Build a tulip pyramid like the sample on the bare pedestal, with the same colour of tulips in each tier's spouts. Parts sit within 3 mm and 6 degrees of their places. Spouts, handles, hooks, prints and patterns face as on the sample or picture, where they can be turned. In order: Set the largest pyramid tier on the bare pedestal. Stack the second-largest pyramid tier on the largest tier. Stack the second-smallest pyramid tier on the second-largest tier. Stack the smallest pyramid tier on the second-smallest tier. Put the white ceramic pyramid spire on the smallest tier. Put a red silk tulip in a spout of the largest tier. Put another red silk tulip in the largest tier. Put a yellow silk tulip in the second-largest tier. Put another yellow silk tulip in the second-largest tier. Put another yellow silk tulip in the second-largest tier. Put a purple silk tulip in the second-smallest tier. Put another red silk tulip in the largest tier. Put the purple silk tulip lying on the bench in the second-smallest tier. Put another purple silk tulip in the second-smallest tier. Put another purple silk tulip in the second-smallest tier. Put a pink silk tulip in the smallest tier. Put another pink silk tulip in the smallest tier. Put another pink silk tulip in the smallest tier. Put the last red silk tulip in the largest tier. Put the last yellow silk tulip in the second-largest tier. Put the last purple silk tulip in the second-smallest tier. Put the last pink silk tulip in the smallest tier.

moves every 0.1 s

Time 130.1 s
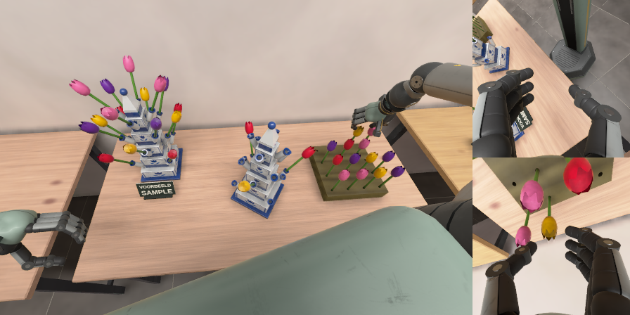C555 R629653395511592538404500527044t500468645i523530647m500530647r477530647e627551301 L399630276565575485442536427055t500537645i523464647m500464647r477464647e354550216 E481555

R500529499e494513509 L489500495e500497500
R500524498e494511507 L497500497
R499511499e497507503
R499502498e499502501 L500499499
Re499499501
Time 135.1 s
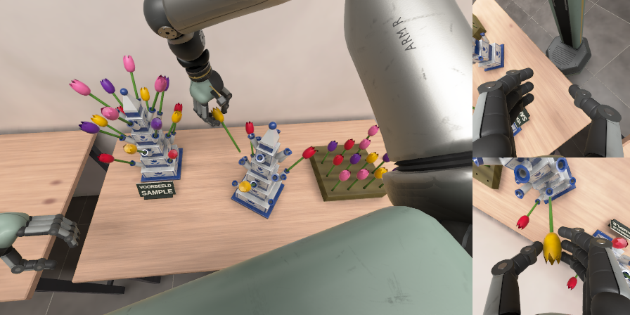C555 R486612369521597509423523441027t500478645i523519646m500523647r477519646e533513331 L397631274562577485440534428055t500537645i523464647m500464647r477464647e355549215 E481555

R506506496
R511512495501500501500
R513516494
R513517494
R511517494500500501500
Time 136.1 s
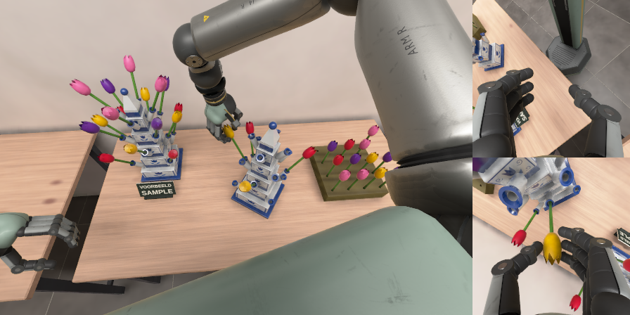C555 R494626364520597510422522441027t500478645i523519646m500523647r477519646e541520336 L397631274562577485440534428055t500537645i523464647m500464647r477464647e355549215 E481555

hold
R502501499
hold
hold
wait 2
R502499500
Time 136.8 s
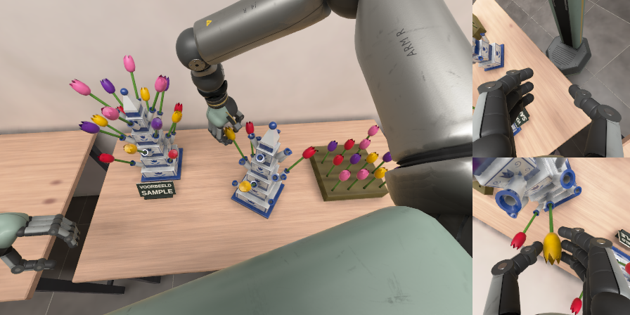C555 R495628364520597510422522441027t500478645i523519646m500523647r477519646e542521336 L397631274562577485440534428055t500537645i523464647m500464647r477464647e355549215 E481555

R503499500
hold
hold
hold
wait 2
Rt500502500m500496499
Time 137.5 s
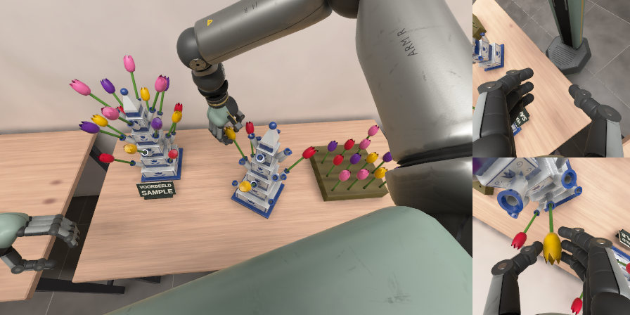C555 R495628364520597510422522441027t500478645i523519646m500523647r477519646e542521336 L397631274562577485440534428055t500537645i523464647m500464647r477464647e355549215 E481555

Rt500501500m500499500
Rt500499500i500501500m500501500r500501500
hold
Rt500499500i500502500m500501500r500502500
Rt500498500i500502500m500501500r500502500
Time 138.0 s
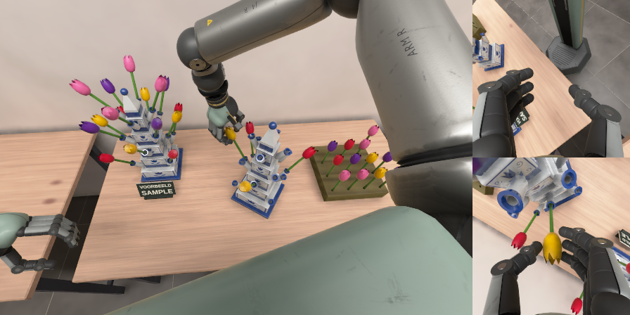C555 R495628364520597510422522441031t500477645i523521646m500525647r477520646e542521336 L397631274562577485440534428055t500537645i523464647m500464647r477464647e355549215 E481555

Rt500495500i500505500m500505500r500505500
Rt500492500i500508501m500507500r500509501
Rm500505500
Ri500505500m500502499
Ri500503500
hold
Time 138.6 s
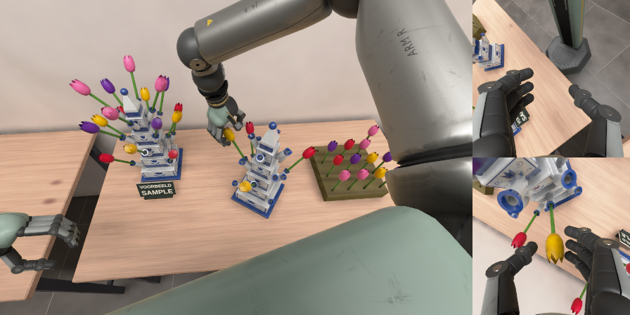C555 R495628364520597510422522441044t500469645i523530647m500530646r477529647e542521336 L397631274562577485440534428055t500537645i523464647m500464647r477464647e355549215 E481555

Rr500501500
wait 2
R498492501
R494482504
R494473508
R501468511501499501500e501483493
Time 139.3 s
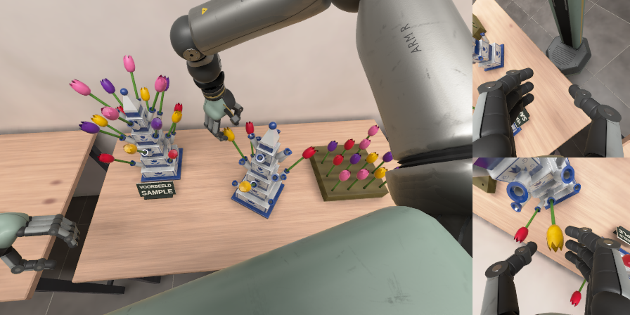C555 R493621366520597510422522441044t500468645i523530647m500530646r477530647e541518335 L397631274562577485440534428055t500537645i523464647m500464647r477464647e355549215 E481555

R521471513501498503500e524481495
R543479513501497505500e547485497
R555486513502497505500e558490496
R557489511502496505500e558495493
R555492509502496505500e558498490
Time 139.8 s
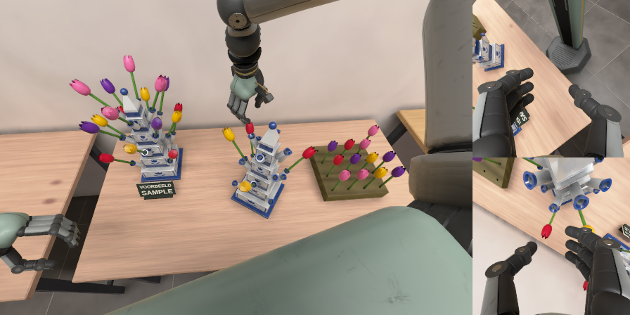C555 R514610373512598514424518437044t500468645i523530647m500530646r477530647e566510331 L397630274562577485440534428055t500537645i523464647m500464647r477464647e354549215 E481555

R553495506502497505500e557504488
R554499502501497505500e562516486
R556503499501496505500e562522482
R557506496502497505500e558521477
R556509493502497505500e558528473
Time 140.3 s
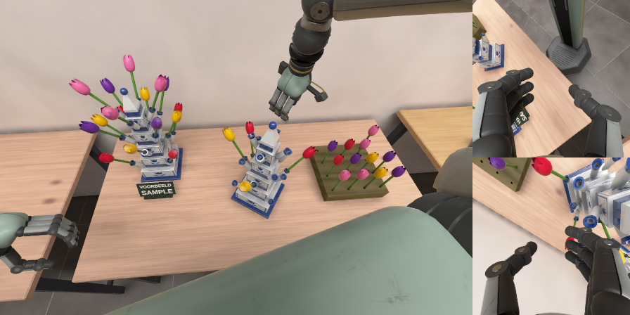C555 R540610374502599517427513433044t500468645i523530647m500530646r477530647e600517321 L396630274562577485440534428055t500537645i523464647m500464647r477464647e355549215 E481555

R554511490502496505500e555535469
R554514488502497505500e551539464
R552515486502497504500e546544461
R551516485502497504500e541548458
R550518484502497505500e533546456
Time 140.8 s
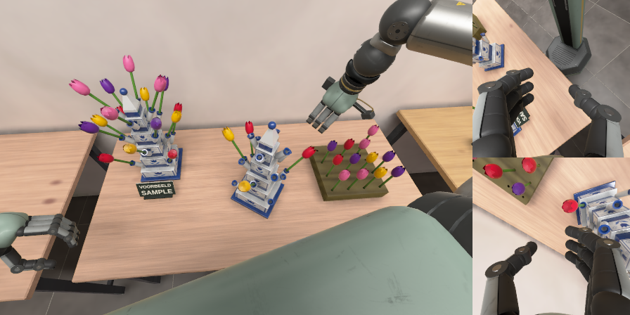C555 R571619367491597520431508428044t500468645i523530647m500530646r477530647e627541300 L396630274562577485440534428055t500537645i523464647m500464647r477464647e354549215 E481555

R550519483502497505500
R550520482502497504500
R549520482502497504500e515524457
R548520481501497504500e511512459
R549520481502496504500e509504461
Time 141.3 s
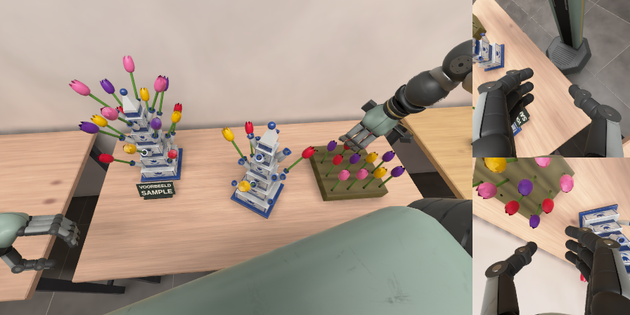C555 R597630358481596522434504425044t500468645i523530647m500530646r477530647e637558274 L396631275562577485440534428055t500537645i523464647m500464647r477464647e354549216 E481555

R548520482502496504500e506502465
R548520482502497504500e504500473
R547520483502497505500e502501478
R547524482502497505500
R542528484502497504500
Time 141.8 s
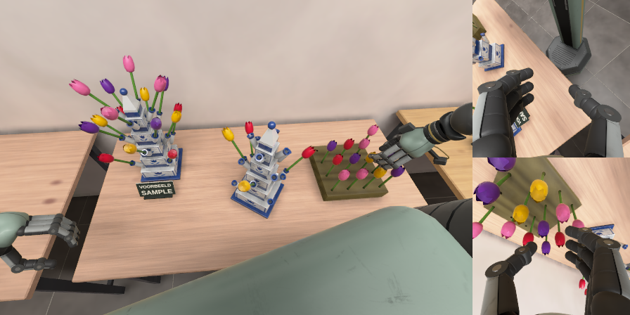C555 R623642349470592524439501420044t500468645i523530647m500530646r477530647e639558260 L396630275562577485440534428055t500537645i523464647m500464647r477464647e354549216 E481555

R537533485501498503500
R522535490
R508534495501499500500e499505508
R501529498e499506509
R499522499e499505508
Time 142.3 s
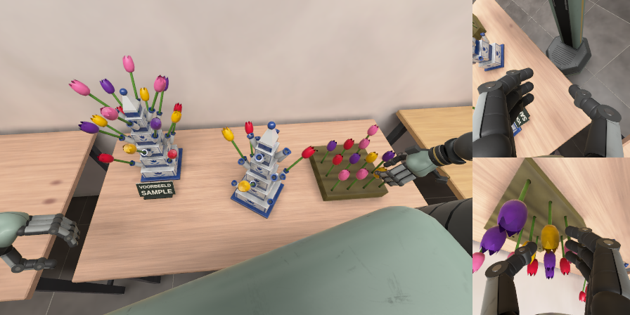C555 R634660344467591524442500419044t500468645i523530647m500530646r477530647e639559262 L396630275562577485440534428055t500537645i523464647m500464647r477464647e354549216 E481555

R499512498e500501506
Re500499502
hold
hold
hold
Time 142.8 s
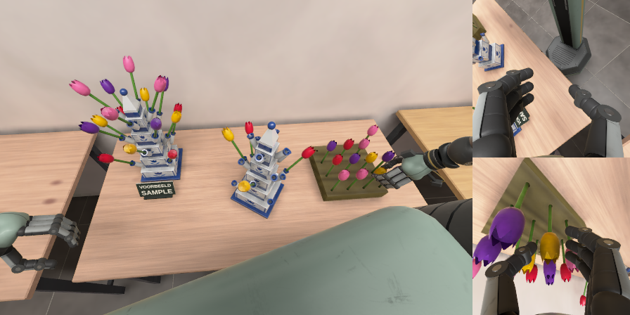C555 R634664344467591524442500419044t500468645i523530647m500530646r477530647e639560264 L396631275562577485440534428055t500537645i523464647m500464647r477464647e354549216 E481555

hold
R499499500
R498499500
R498499499
hold
hold
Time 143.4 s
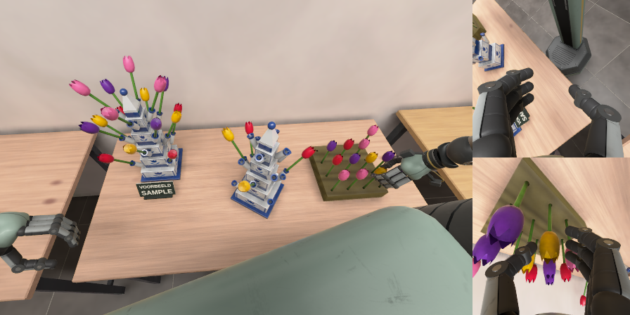C555 R633664344467591524442500419044t500468645i523530647m500530646r477530647e639560264 L396631275562577484440534428055t500537645i523464647m500464647r477464647e354549216 E481555

R502498499
R505498499
hold
hold
R500499499
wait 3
R500499498
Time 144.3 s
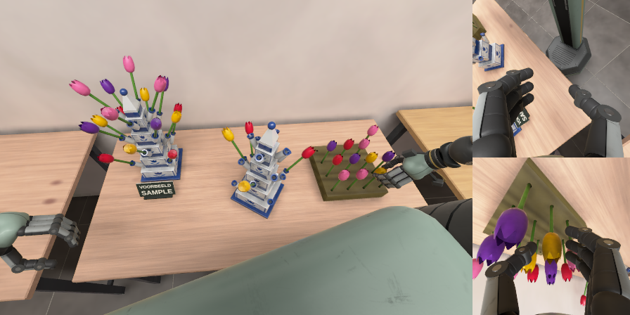C555 R635663344467591524442500419044t500468645i523530647m500530646r477530647e639560264 L396631275562577485440534428055t500537645i523464647m500464647r477464647e354549216 E481555

hold
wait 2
Rt500504500i500497500m500497501r500496500
R500498499t500507500i500493500m500494501r500492500
Rt500510500i500490500m500491500r500489500
Rt500512500i500489500m500489500r500489500
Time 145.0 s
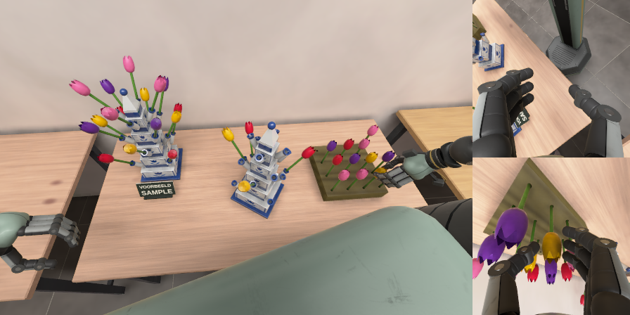C555 R635663344467591524442500419034t500474645i523524647m500525647r477523647e639559264 L396631275562577485440534428055t500537645i523464647m500464647r477464647e354549216 E481555

Rt500505500i500495500m500494500r500494500
R500498498t500501500i500495500m500499500r500495500
R500491498t500503499i500500499m500497499r500498499
R500482499t500507497i500498499m500495498r500497498
R501472499t500507498i500500499m500496499r500499499
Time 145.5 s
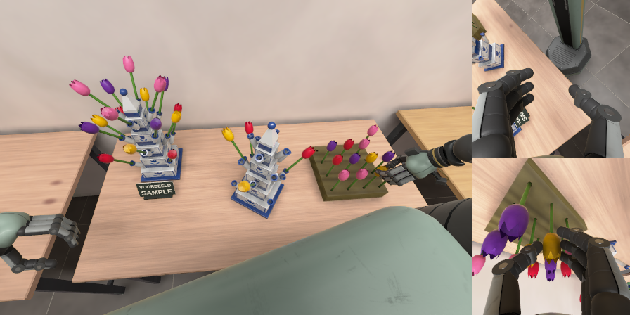C555 R635661344467591524442500419027t500477645i523517646m500522647r477517647e639559262 L396631275562577484440534428055t500537645i523464647m500464647r477464647e354549216 E481555

R501464499t500506498e501499490
R500456499t500505499m500496499r500498500e501498490
R500451499i500499500r500497499
R499447500t500505498m500495498
R495447501t500506498
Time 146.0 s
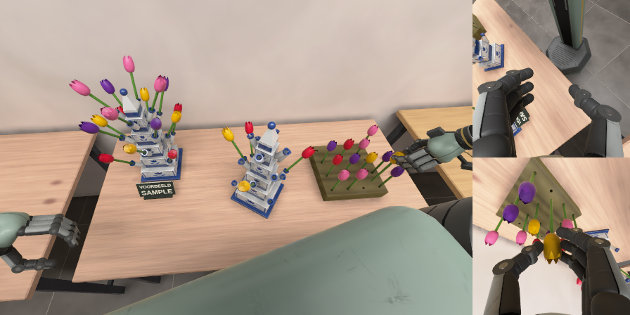C555 R635638344467591524441501419025t500479645i523517645m500522647r477517647e640556256 L396631275562577484440534428055t500537645i523464647m500464647r477464647e354549216 E481555

R487450504500500501500
R479454507m500495499
R468464511500501502500
R460474515500501503500e498502512
R454483517500501503500e499504517
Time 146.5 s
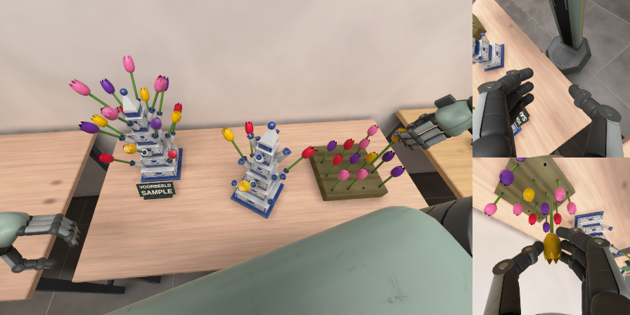C555 R622614350465590525440499420024t500480645i523516645m500522647r477517647e640554259 L396630275562577485440534428055t500537645i523464647m500464647r477464647e354549216 E481555

R452490520500501503500
R453496522499501503500
R454499524497500503500
R456503526495500504500
R456505528494501504500
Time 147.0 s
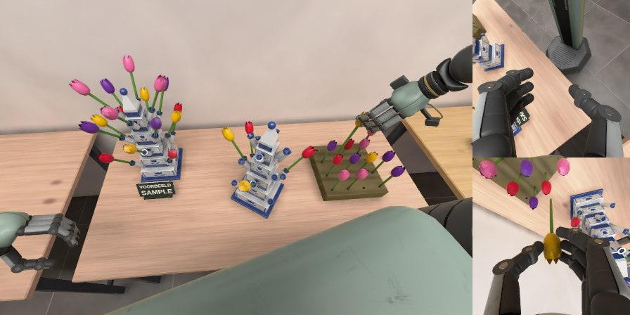C555 R596612363461589521440492421024t500480645i523516645m500522647r477517647e638552275 L396630275562577485440534428055t500537645i523464647m500464647r477464647e354549216 E481555

R456505528492501503500
R456502527491501503500
R455499525489501504500
R453495522488501504500
R451492519488501504500e465485548
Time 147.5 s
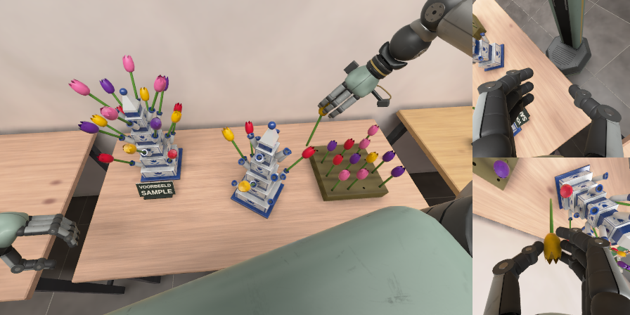C555 R572613377455589505439473425024t500480645i523516645m500521647r477517646e625547303 L396630274562577484440534428055t500537645i523464647m500464647r477464647e354549215 E481555

R451490516487501504500e460479546
R455490514487501503500e460479541
R458495510488501503500e459480535
R469501504492501503500e471487522
R481505499496501502500e484495511
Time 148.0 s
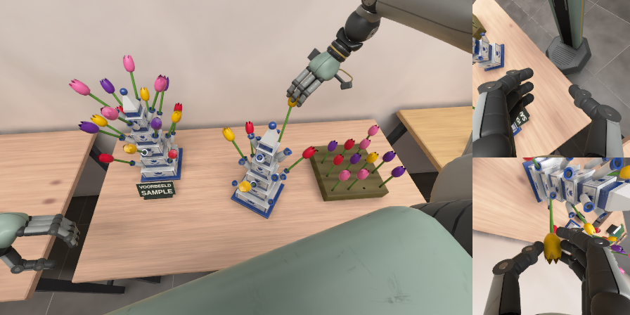C555 R549610384450585486440454434024t500480645i523516645m500521647r477517646e607537322 L396630274562577484440534428055t500537645i523464647m500464647r477464647e355549215 E481555

R493505497
R499501497500500500500
hold
hold
hold
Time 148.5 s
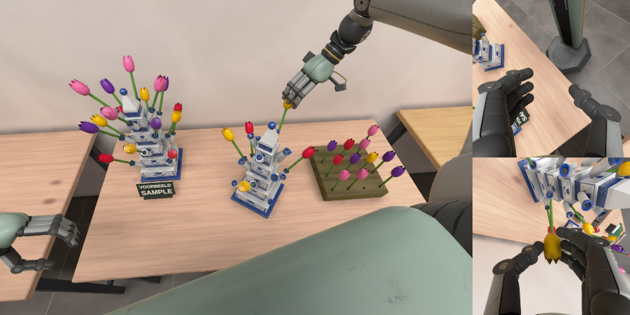C555 R546611384449585485440453435024t500480645i523516645m500521647r477517646e606537323 L396630274562577485440534428055t500537645i523464647m500464647r477464647e354549215 E481555

hold
R501507496500501502500
R501515493
R500519490500501502500
R498518490
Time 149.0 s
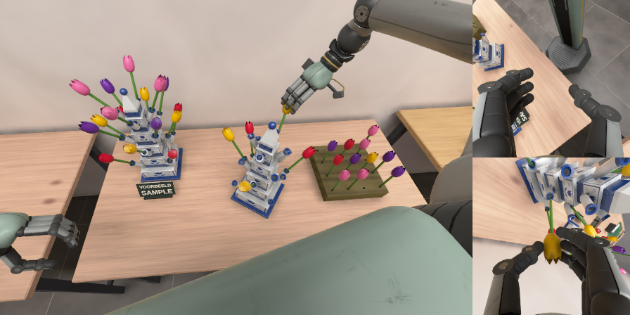C555 R546617382447584486440452436024t500480645i523516645m500521647r477517646e609541321 L396630274562577485440534428055t500537645i523464647m500464647r477464647e354549215 E481555

R497517490
R495515491
R495515491
R496514491
R497512492
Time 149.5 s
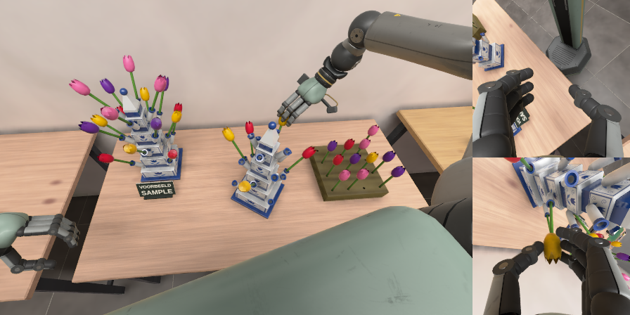C555 R543626377447584486440451436024t500480645i523516645m500521647r477517646e611545319 L396630274562577485440534428055t500537645i523464647m500464647r477464647e354549215 E481555

R498509494
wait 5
R501499499
hold
hold
hold
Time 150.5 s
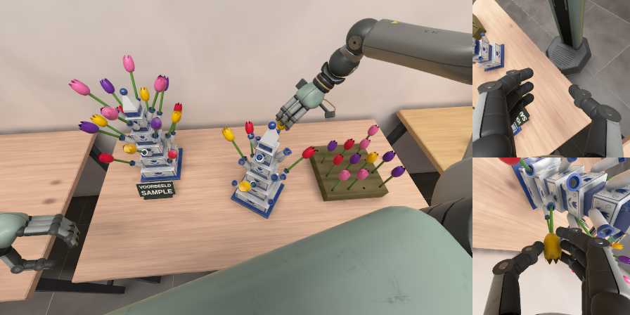C555 R543629376447584486440451436024t500480645i523516645m500521647r477517646e612546319 L396630274562577485440534428055t500537645i523464647m500464647r477464647e354549215 E481555

R501500499t500502499m500497499r500499500
Rt500500499m500499500r500499500
Rt500499500i500501500m500501500r500501500
hold
Rt500499500i500502500m500502500r500502500
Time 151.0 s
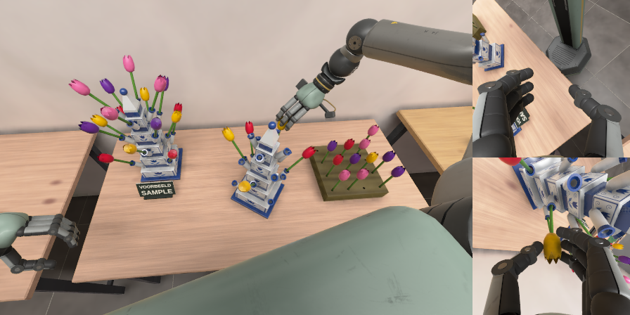C555 R543629376447584486440451436027t500478645i523517646m500523647r477518647e612546319 L396630274562577485440534428055t500537645i523464647m500464647r477464647e354549215 E481555

Rt500499500i500502500r500502500
Rt500495500i500506500m500505500r500505500
Rt500492500i500510501m500507500r500510500
Rt500492500i500510501m500507500r500510500
Ri500507501m500503500
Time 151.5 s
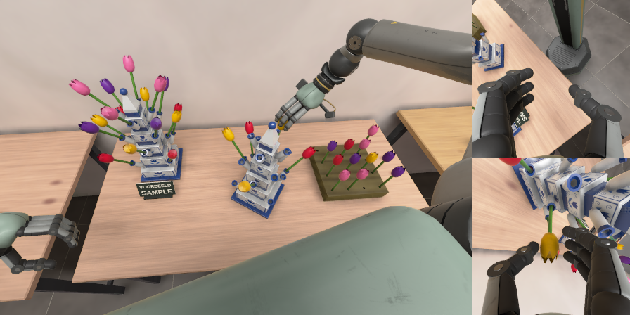C555 R543629376447584486440451436042t500471645i523527646m500530647r477528647e612546319 L396630274562577485440534428055t500537645i523464647m500464647r477464647e354549215 E481555

Ri500504500
hold
Rt500499500
Ri500501500
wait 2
R502491503
R506482507
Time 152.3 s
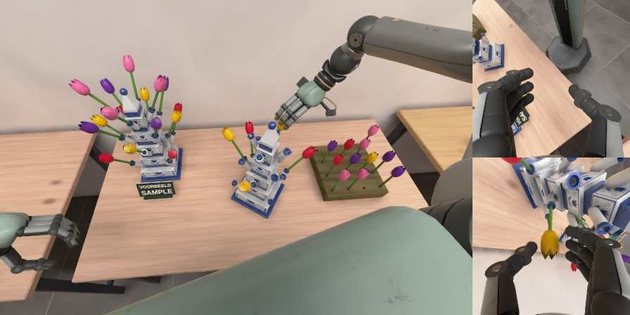C555 R544626377447584486440451436044t500469645i523530646m500530647r477530647e611546319 L396630274562577485440534428055t500537645i523464647m500464647r477464647e354549215 E481555

R512476510501501499500
R520477511503503498500
R533493506506506495500e515493486
R545511499509509492500
R549520493510511491500
